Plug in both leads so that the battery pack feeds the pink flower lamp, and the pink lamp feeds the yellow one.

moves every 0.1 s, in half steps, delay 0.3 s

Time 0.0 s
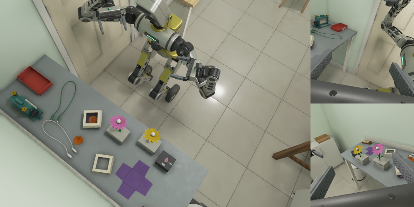C566 R460727452526520406404500473110e405772524 L540754420408521533533496594110e603812413

hold
R500498500 L500498500
R500490500e500490500 L500490500e500490500
R500478500e500478500 L500478500e500478500
R500468500e500468500 L500468500e498468500
R500460500e500460500 L500460500e500460500
R500452500e502454498 L500452500e502452498
R500450500e502452496 L500450500e506448498
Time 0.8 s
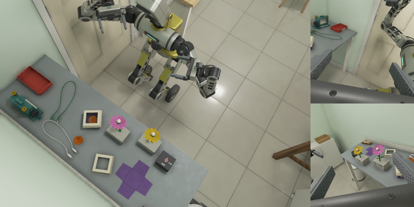C566 R460724452526519406404500473110e405770524 L540751420408521533533496594110e603810413

R500456500e502456498 L500454500e504454500
R500460500e500458500 L500458500e500458500
R500460500e500458502 L500460500e498460500
R500458500e500458500 L500458500e500460500
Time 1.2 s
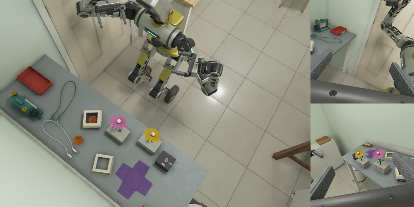C566 R460715452526520406404500473110e405760524 L540741420408521533533496594110e604800412

R500458500e500460500 L500460500e500460500
R500462500e500462500 L500462500e498462500
R500460500e500460500 L500460500e498462500
R500456500e500456500 L500458500e500458500
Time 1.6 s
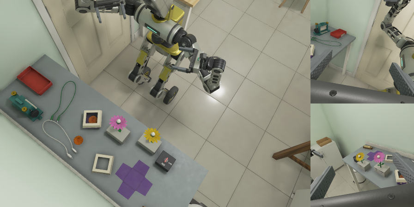C566 R460706452526520406404500473110e405751524 L540732420408521533533496594110e604791412

R500458500e500458500 L500460500e500460500
R500460500e500460500 L500460500e502460500
R500462500e500462500 L500460500e500460500
R500460500e500460500 L500460500e500460500
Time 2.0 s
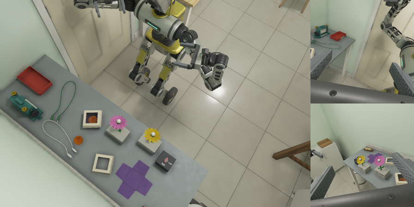C566 R460697452526520406404500473110e405742524 L540723420408521533533496594110e604782412

R500460500e500460500 L500462500e500462500
R500464500e500464502 L500464500e498466500
R500464500e500464500 L500462500e500464500
R500464500e500464500 L500462500e500462500
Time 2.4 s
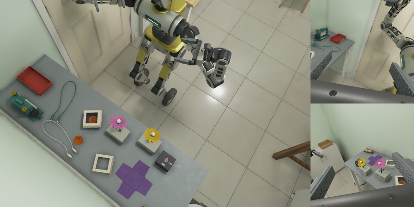C566 R460688452526520406404500473110e405734524 L540715420408521533533496594110e604773412

R500464500e500464500 L500464500e500464502
R500462500e500462502 L500464500e498464502
R500466500e498464504 L500466500e496466502
R500474500e498470504 L500474500e494474502
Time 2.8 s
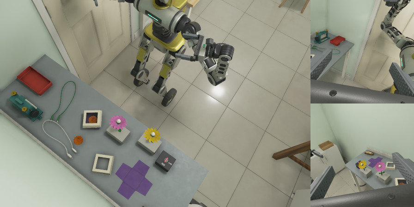C566 R460680452526520406404500473110e405725524 L540707420408521533533496594110e604765412

R500484500e498482502 L500484500e496484502
hold
hold
hold
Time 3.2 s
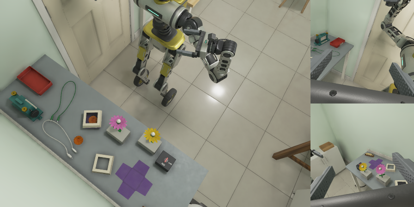C566 R460673452526520406404500473110e405718524 L540700420408521533533496594110e603758413

hold
hold
B501500501
B508500503
B520500508
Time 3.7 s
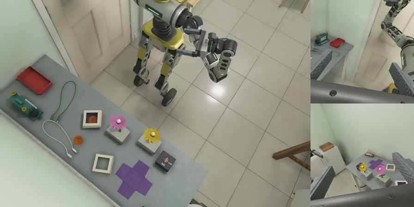C566 R460672452526520406404500473110e405717524 L540699420408521533533496594110e603758413

B534500513
B545501517
B554501520
B560501523
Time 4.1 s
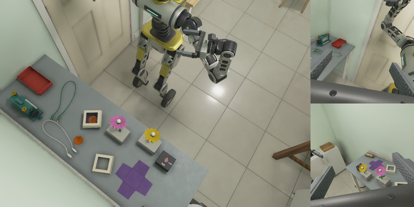C566 R458672448528519406404499472110e402717520 L539699416407521531531496595110e602758411

B564501525
B565502525
B563502524
B558501523
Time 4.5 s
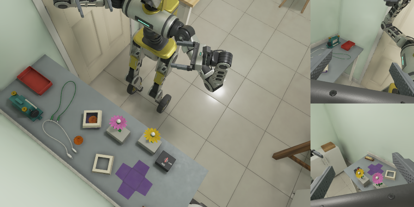C566 R448672424534520408406500466110e389717495 L531699397406521526525496597110e595758397

B551501520
B542501516
B531501512
B518500508
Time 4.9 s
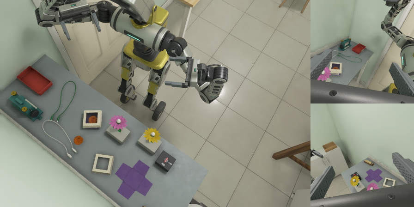C566 R439672396540520411409500459110e375717463 L523699376404521519518495598110e587758381

hold
hold
hold
R500500500
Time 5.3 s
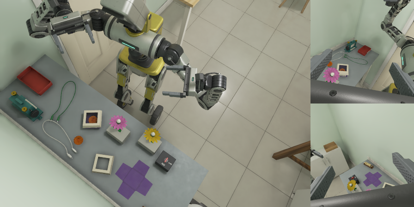C566 R436672384543520412410500456110e368717445 L520699366404521516515495599110e584758372

hold
hold
hold
R490522498502504500460
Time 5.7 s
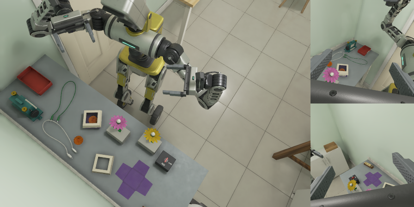C566 R436672385543520412410500456110e368717446 L521699367404521516515496599110e584758372

R478546497506508500460
R462572496510512500460
R454590494512514502460
R450600494512516502460
R448602494514516501489
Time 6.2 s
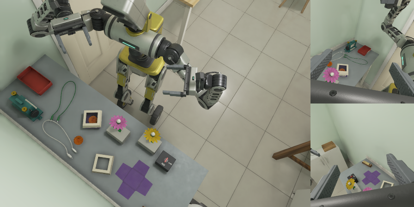C566 R434677385540521411409501459075e367720448 L521699367404521516515496599110e584758372

R448602494514516501500
R448602494514516501500
R448602494514518499500
R448602494514518499500
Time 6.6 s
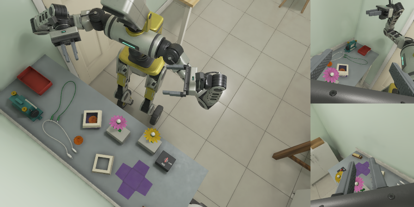C566 R423697383530530409405503469026e364732462 L521699367404521516515496599110e584758372

R450602496514516501500
R448602496514516501500
R448602496514516501500
R448602494514518501500
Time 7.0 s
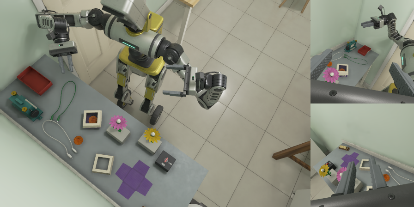C566 R412719382519539410402506482026e364738479 L521699367404521516515496599110e584758372

R448602494514518501500
R448602496514516499500
R448602498514516499500
R448602498514518501500
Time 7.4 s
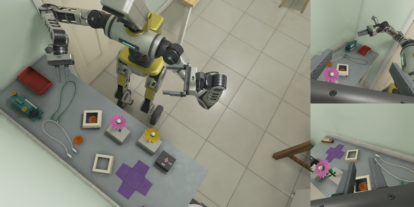C566 R401741381508548413400506495026e366738490 L521699367404521516515496599110e584758372

R450602496512518502500e504522496
R450602496512518502500
R448600496514516501500
R448602498514516499500
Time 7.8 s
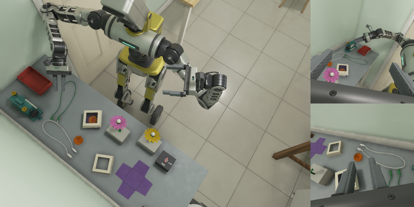C566 R390763380497556417400506507026e368741493 L521699367404521516515496599110e584758372

R448602498514516499500
R450602498514518501500
R450598498514518501500
R454594498512516502500
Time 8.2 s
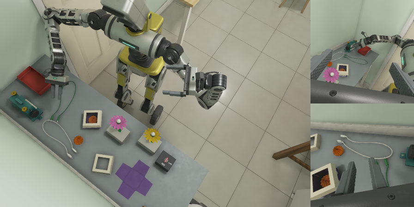C566 R379785380487564424402504520026e369748491 L521699367404521516515496599110e584758372

R462574498510512502500
R474552499506508500500
R486524501504504500500
hold
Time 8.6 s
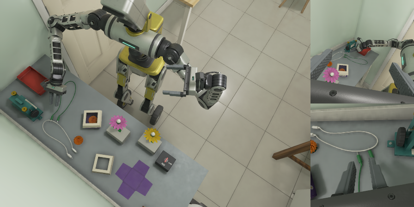C566 R368807379478571433405501532026e372758487 L521699367404521516515496599110e584758372

hold
hold
hold
R496514488
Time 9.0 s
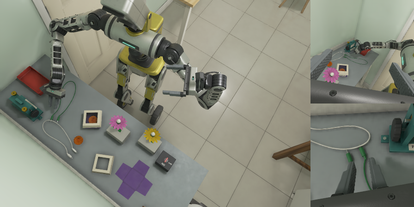C566 R365814379476573436407500536026e373761485 L521699367404521516515496599110e584758372

R489530474e505518476
R484542463
R482546459498500502500
R486544463
R489536470
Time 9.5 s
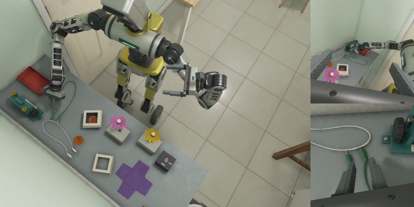C566 R364817377476573437407500536026e374763482 L521699367404521516515496599110e584758372

R491522480500500500500
R496514490
hold
hold
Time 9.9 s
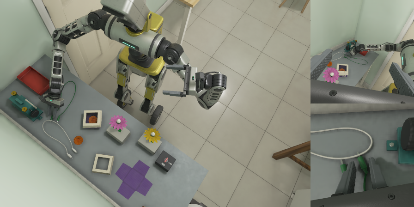C566 R360826369475573436407500536026e377769474 L521699367404521516515496599110e584758372

R500498500500500500475
hold
hold
hold
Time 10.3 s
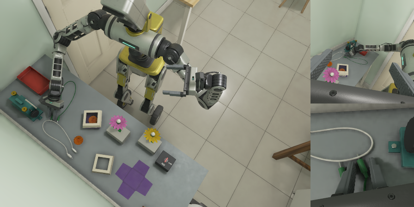C566 R360827367475573436407500536026e377770473 L521699367404521516515496599110e584758372

hold
hold
R502480506 L488514490498504498460
R505458514 L473528477496510494460
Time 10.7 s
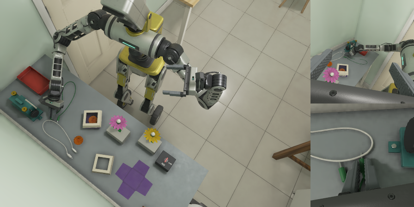C566 R360827367476573436407500536011e377770473 L521699367404521516515496599110e584758372

R509442518 L457546464492514490460
R513430516 L444558454490518488460
R518416507498502498500 L438564450489520486460
R524404499498502496500e482466503 L438566448489520486470
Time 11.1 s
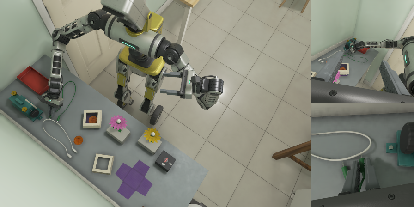C566 R361821369475573436407500536011e376768475 L517703364405524520520497598070e583758371

R526398495498504496500e482466493 L438566446489520486500
R528398493500504496500 L438566446487520486500
R530398491498504496500 L438566446487520486500
R532398493498502496500 L438566446489520486500
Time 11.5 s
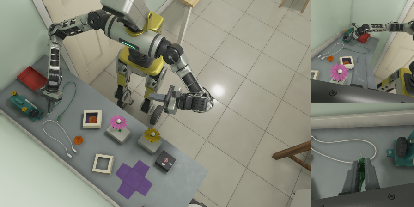C566 R365802370476572436407501537011e372762478 L504717353412535532534502594000e579758367

R540402494498502496500 L438566446489520486500
R550406494498504496500 L440566448487520486500e445484468
R564416495498504496500 L440570450487520486500e453474470
R576428499498504496500 L442574452487520486500e451476474
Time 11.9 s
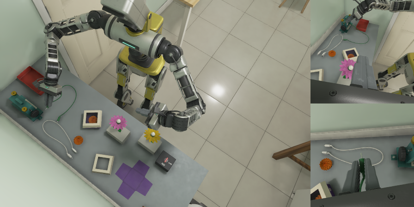C566 R372781369476572435408504539011e369757474 L490731342422546542549505587000e567757359

R588444502498504496500 L444580460487520486500e447480476
R596460504498504496500 L447584466487520484500e445482480
R602476506498504496500 L451590472487520484500e441490486
R606486508498504496500e523498425 L455592478487520486500
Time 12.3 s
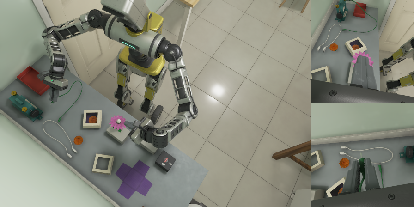C566 R386763369476572435410508542011e369755464 L477746332434557549563507577000e555753353

R608494508498504496500e517476425 L457596486487520486500
R606500510498504496500e517460423 L460598492487520486500
R606502510500502494500e525452419 L464600497487520486500
R606500510500502494500e533448415 L466600499487520486500
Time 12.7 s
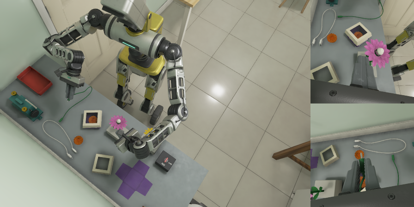C566 R408759370476571434411511545011e373756448 L467766327449568553575506566000e542751350

R608500510498504496500e546442408 L468598499487520486500
R608504510498504496500e562438407 L468592499489518486500
R606512508498504494500e567440417 L476572499492514490500
R602522508500504494500e577444425 L484550501494510494500
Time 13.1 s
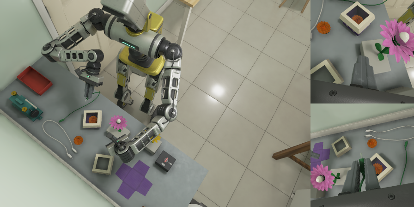C566 R431759372476571434413514546011e378746431 L459788326464577553585503553000e529752350

R598538506498504494500e583448435 L492524498496506496500
R590554504498504494500e582458447 L498508498498502498500e492498502
R574570503498504494500e576468459
R560586502498504494500e569478467 L500500502
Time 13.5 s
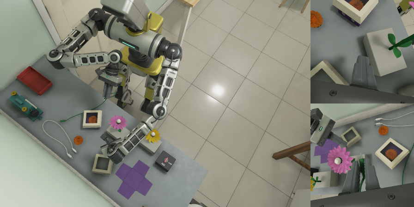C566 R454762374476571433414517549011e393733412 L455802327475581552590500544000e516751352

R542598498e559500476
R530602497500504496500e545528484
R522604497500504494500
R520604497498502494500
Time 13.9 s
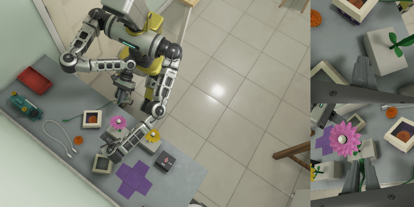C566 R469778374476570432417521551011e410726402 L455802326475582552590500544000e515751353

R518604497498502496500
R516600493498502496500
R501584482
R487564473500502498500
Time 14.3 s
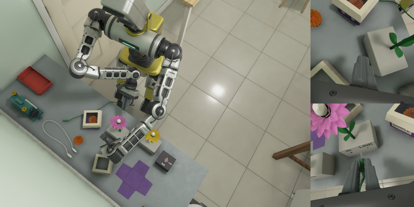C566 R474801373476570432419524553011e419736400 L455802326475582552590500544000e515751353

R479542469
R479526471
R487514482
hold
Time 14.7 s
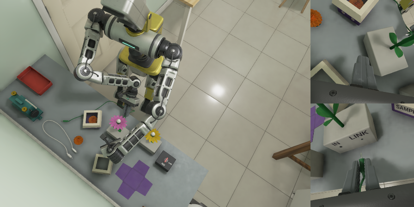C566 R473818369476569432420526554011e422747401 L455802326475582552590500544000e515751353

R500500500
hold
L498502500
L494518508
L491536518
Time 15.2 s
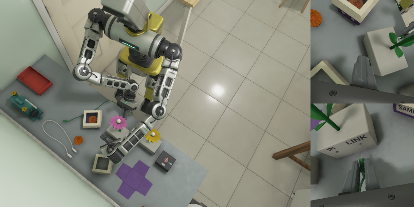C566 R471820365476570432420526554011e420748402 L455802326475582552590500544000e515751353

L487554529
R498498498 L485562533
R492498490 L487562533
R485498485502500498500 L491552530
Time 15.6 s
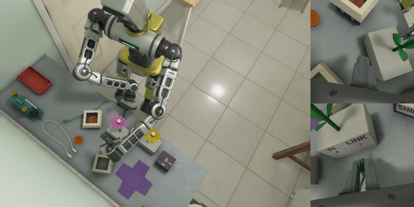C566 R471820365476570432420526554011e420748402 L453807329475582552590500544000e515754354

R485498485 L497532524
R489498486 L503514516
R492498488 L504504508
R494500490
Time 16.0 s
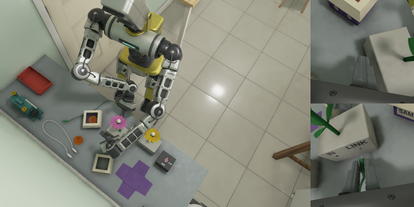C566 R469820363477570433420526555011e418747402 L451819336475582552590500544000e515760357

R494500492
R494500492
R496500494
L500500500
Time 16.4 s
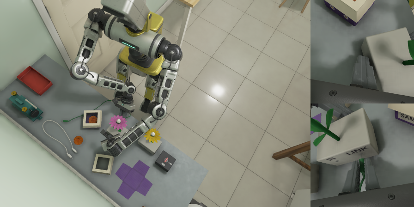C566 R467820361477571433420526555011e417746402 L451820337475582552590500544000e517763357

hold
hold
R494500492 L502502502
R491498486498500502500 L502502504502500500500
R487498484496502502500 L506504508
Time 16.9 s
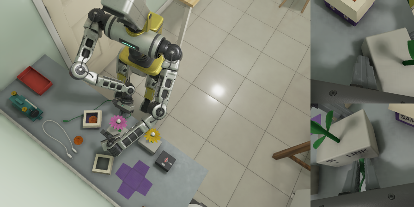C566 R467820361477571433420526554011e416746403 L451820337475582552590500544000e517763357

R485496481494502504500 L508506512504502498500
R483494479492504504500 L511508518506504496500
R483492481492504504500 L513510522
R483492479 L513510522506504496500
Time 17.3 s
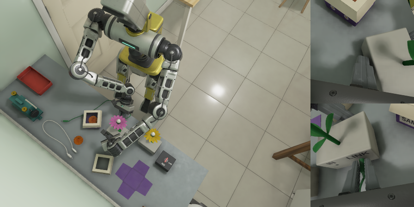C566 R466820359477570433420526554011e416746403 L451820337474582551590501544000e518763357

R483492479 L513510520
R487494484496502504500 L508508512504504496500
R492496492498500502500 L504504506502504498500
R496498496498500500500 L502502500500502498500
